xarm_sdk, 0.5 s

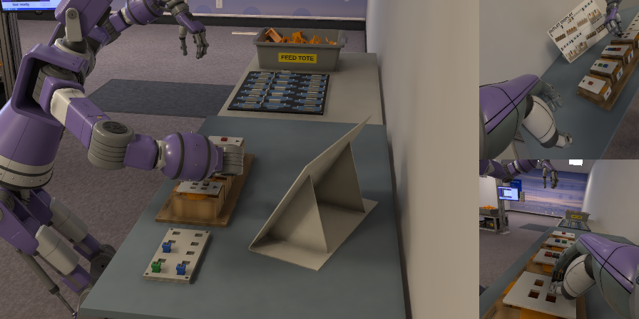R 460 -213 105, -38 41 -83, 33 90 29, 11, tips 14 34 124, 23 60 125, 6 60 124, -10 43 56. L 425 358 317, 0 0 -100, -77 64 0, 48, tips 15 -15 125, 24 -78 125, 6 -79 125, -10 -40 67. Base. Camera 441 -1828 843, 6 92 -39, 100 -7 0
right.set_servo_cartesian([459.8, -212.6, 104.7, 160.6, -28.6, 169.4])
right.set_gripper_position(97)
right.move_thumb(14.0, 34.1, 123.9)
right.move_index(23.5, 59.7, 125.1)
right.move_middle(6.2, 60.3, 124.5)
right.move_ring(-9.9, 43.0, 55.7)
left.set_servo_cartesian([425.0, 357.9, 316.8, 180.0, 0.0, -129.9])
left.set_gripper_position(428)
left.move_thumb(14.6, -15.1, 124.7)
left.move_index(23.7, -78.4, 125.2)
left.move_middle(6.2, -78.6, 125.2)
left.move_ring(-10.0, -40.1, 66.6)
base.move(0.0, 0.0, 0.0)

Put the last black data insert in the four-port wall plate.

right.set_servo_cartesian([456.2, -206.5, 96.3, 169.6, -20.6, 165.6])
right.set_gripper_position(0)
right.move_thumb(15.1, 43.5, 121.0)
right.move_index(22.5, 54.3, 123.3)
right.move_middle(5.6, 57.0, 123.6)
right.move_ring(-9.9, 43.0, 55.8)
left.set_servo_cartesian([425.2, 357.8, 316.9, 180.0, 0.0, -130.0])
left.set_gripper_position(429)
left.move_thumb(14.5, -15.2, 124.7)
left.move_index(23.8, -78.6, 125.2)
left.move_ring(-10.0, -40.1, 66.7)
